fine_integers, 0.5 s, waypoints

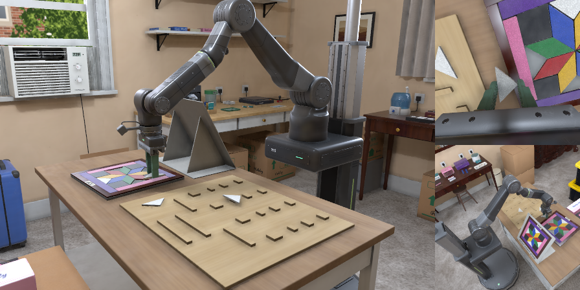R 670 -113 58, -1 1 -100, -14 -99 0, 36. Base. Camera 1174 888 428, -59 -77 -25, -80 60 0
66995,-11286,5846,-31288,2274,142,3614,0,0,0

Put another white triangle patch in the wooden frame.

68969,-18025,3814,-31337,-1131,87,3214,5,5,-4
